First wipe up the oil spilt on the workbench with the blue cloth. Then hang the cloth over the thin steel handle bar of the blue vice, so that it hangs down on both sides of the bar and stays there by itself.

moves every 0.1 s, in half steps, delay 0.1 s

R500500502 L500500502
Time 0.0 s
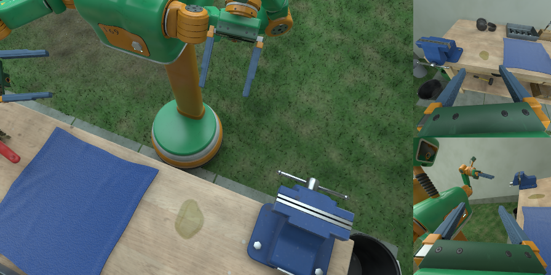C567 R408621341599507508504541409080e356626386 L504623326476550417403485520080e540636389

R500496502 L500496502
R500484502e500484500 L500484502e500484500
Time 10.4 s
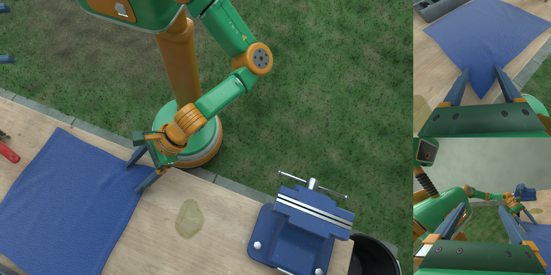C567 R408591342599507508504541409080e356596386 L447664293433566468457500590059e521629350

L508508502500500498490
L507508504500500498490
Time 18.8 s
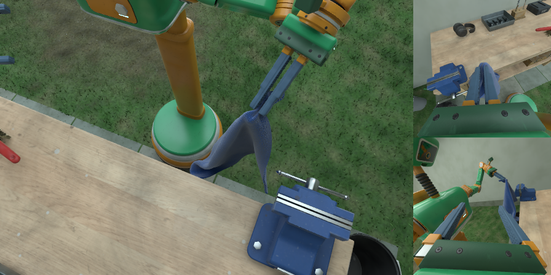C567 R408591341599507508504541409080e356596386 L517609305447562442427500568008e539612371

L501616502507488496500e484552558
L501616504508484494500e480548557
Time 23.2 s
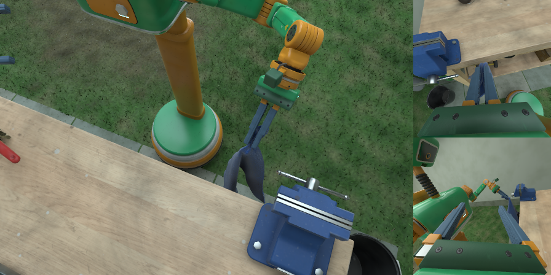C567 R408591341599507508504541409080e356596386 L517643305460568439417500555008e533626386

hold
hold
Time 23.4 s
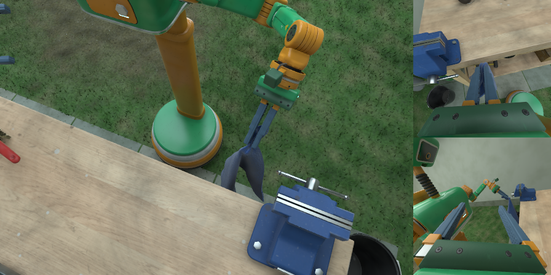C567 R408591341599507508504541409080e356596386 L517643305460568439417500555008e533626386

hold
hold
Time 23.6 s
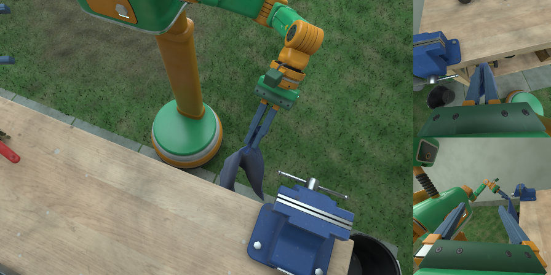C567 R408591341599507508504541409080e356596386 L517643305460568439417500555008e533626386

hold
hold
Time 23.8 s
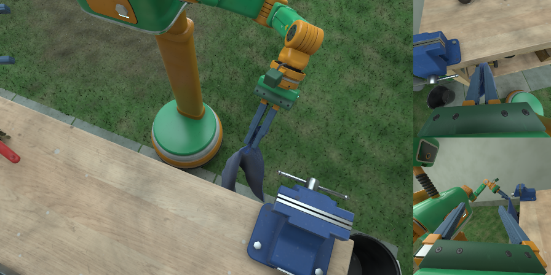C567 R408591341599507508504541409080e356596386 L517643305460568439417500555008e533626386

hold
hold
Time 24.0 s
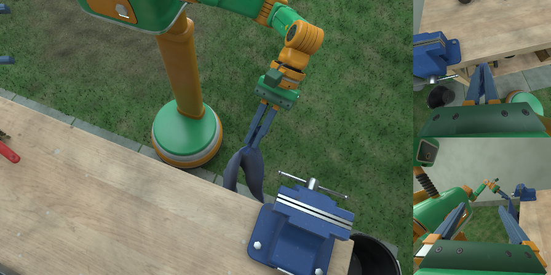C567 R408591341599507508504541409080e356596386 L517643305460568439417500555008e533626386

hold
hold
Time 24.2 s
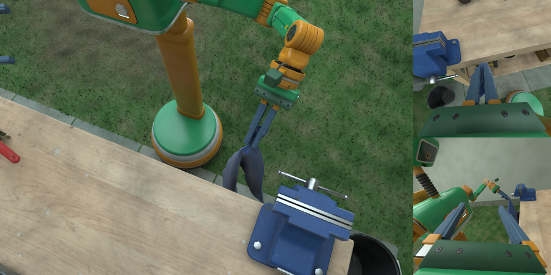C567 R408591341599507508504541409080e356596386 L517643305460568439417500555008e533626386

hold
hold
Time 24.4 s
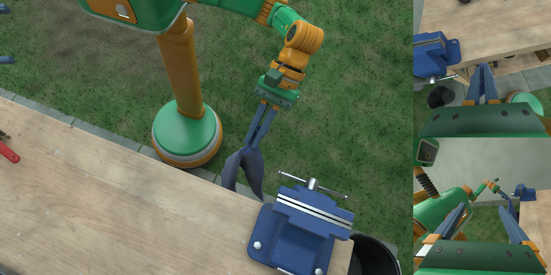C567 R408591341599507508504541409080e356596386 L517643305460568439417500555008e533626386

hold
hold
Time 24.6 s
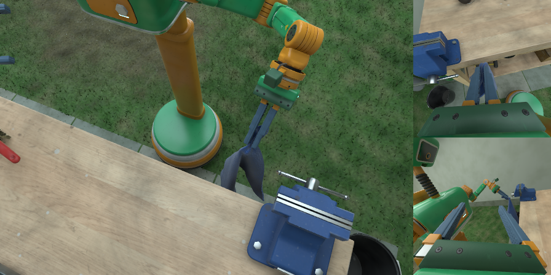C567 R408591341599507508504541409080e356596386 L517643305460568439417500555008e533626386

hold
hold
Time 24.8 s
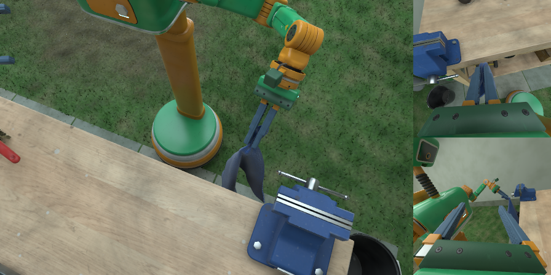C567 R408591341599507508504541409080e356596386 L517643305460568439417500555008e533626386

hold
hold
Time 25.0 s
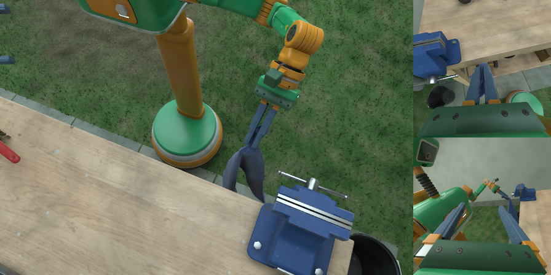C567 R408591341599507508504541409080e356596386 L517643305460568439417500555008e533626386

hold
hold
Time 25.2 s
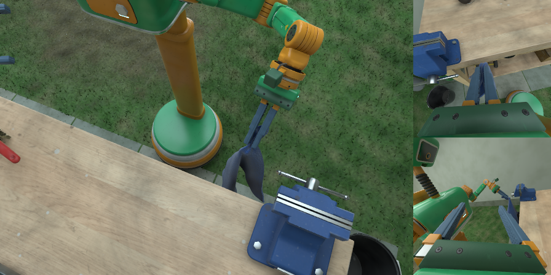C567 R408591341599507508504541409080e356596386 L517643305460568439417500555008e533626386

hold
hold
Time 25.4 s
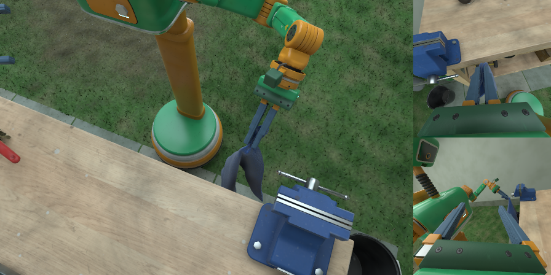C567 R408591341599507508504541409080e356596386 L517643305460568439417500555008e533626386

hold
hold
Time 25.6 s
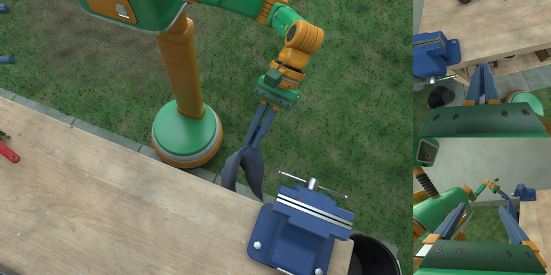C567 R408591341599507508504541409080e356596386 L517643305460568439417500555008e533626386

hold
hold
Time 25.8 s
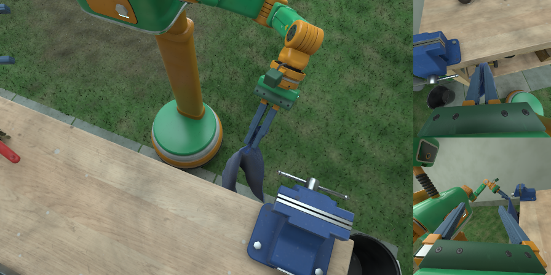C567 R408591341599507508504541409080e356596386 L517643305460568439417500555008e533626386

hold
hold
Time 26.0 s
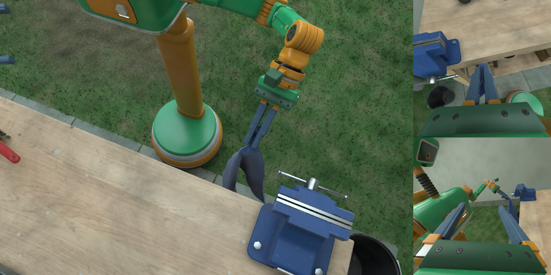C567 R408591341599507508504541409080e356596386 L517643305460568439417500555008e533626386

hold
hold
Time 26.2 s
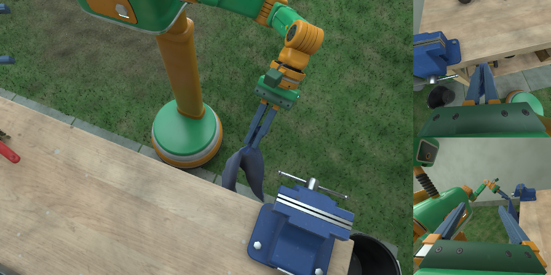C567 R408591341599507508504541409080e356596386 L517643305460568439417500555008e533626386

hold
hold
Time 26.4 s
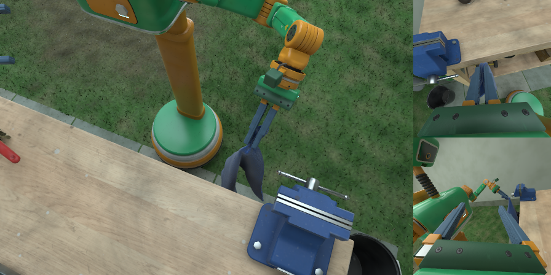C567 R408591341599507508504541409080e356596386 L517643305460568439417500555008e533626386

hold
hold
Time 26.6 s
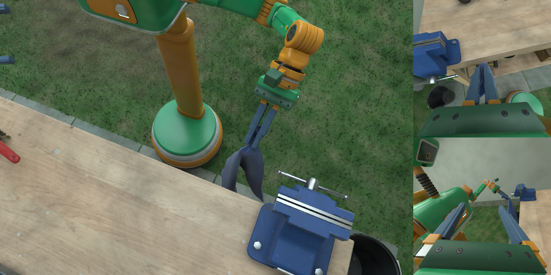C567 R408591341599507508504541409080e356596386 L517643305460568439417500555008e533626386

hold
hold
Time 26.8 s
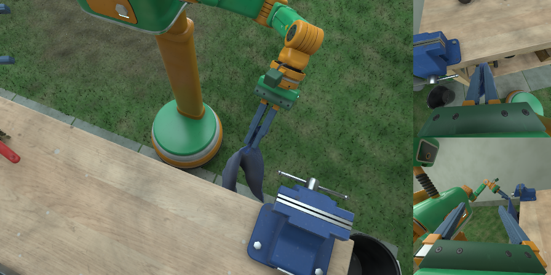C567 R408591341599507508504541409080e356596386 L517643305460568439417500555008e533626386

hold
hold
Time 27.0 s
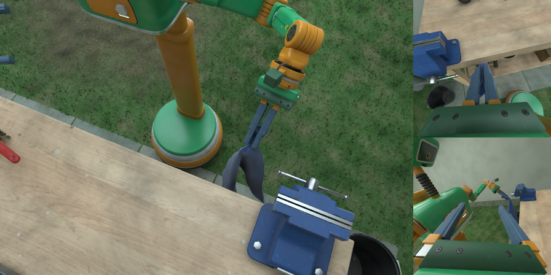C567 R408591341599507508504541409080e356596386 L517643305460568439417500555008e533626386

hold
hold
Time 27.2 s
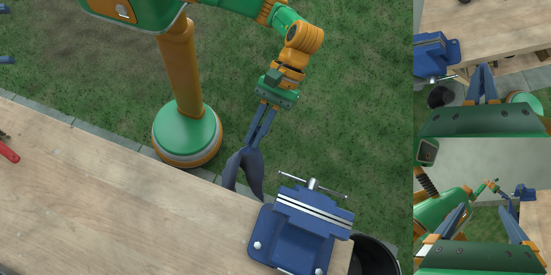C567 R408591341599507508504541409080e356596386 L517643305460568439417500555008e533626386

hold
hold
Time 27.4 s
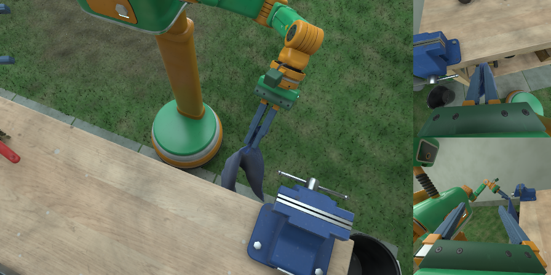C567 R408591341599507508504541409080e356596386 L517643305460568439417500555008e533626386

hold
hold
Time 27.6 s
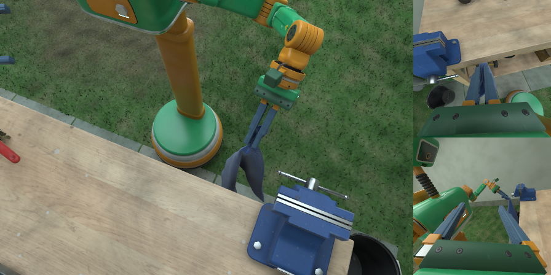C567 R408591341599507508504541409080e356596386 L517643305460568439417500555008e533626386

hold
hold
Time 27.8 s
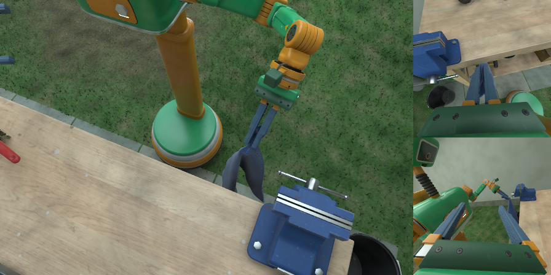C567 R408591341599507508504541409080e356596386 L517643305460568439417500555008e533626386

hold
hold
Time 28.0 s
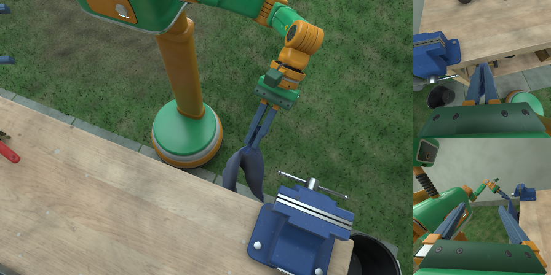C567 R408591341599507508504541409080e356596386 L517643305460568439417500555008e533626386

hold
hold
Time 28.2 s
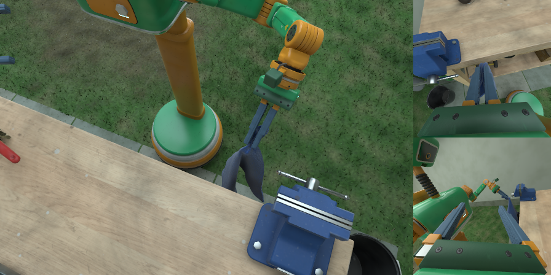C567 R408591341599507508504541409080e356596386 L517643305460568439417500555008e533626386

hold
hold
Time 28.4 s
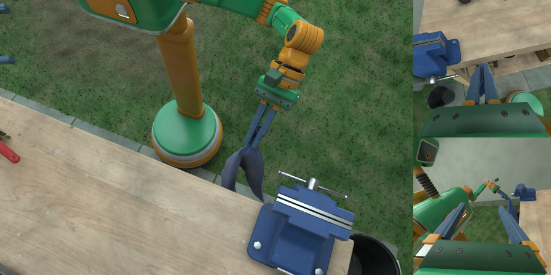C567 R408591341599507508504541409080e356596386 L517643305460568439417500555008e533626386

hold
hold
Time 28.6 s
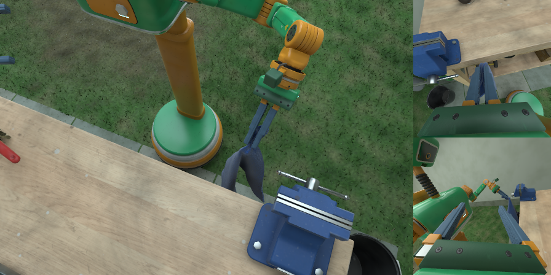C567 R408591341599507508504541409080e356596386 L517643305460568439417500555008e533626386

hold
hold
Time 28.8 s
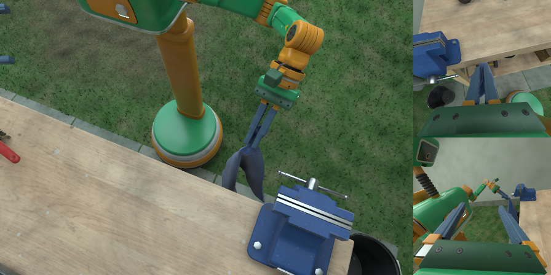C567 R408591341599507508504541409080e356596386 L517643305460568439417500555008e533626386

hold
hold
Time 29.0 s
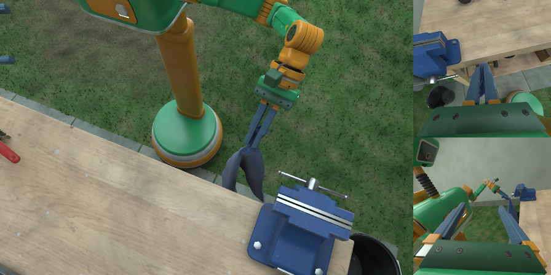C567 R408591341599507508504541409080e356596386 L517643305460568439417500555008e533626386

hold
L501520480500494498500
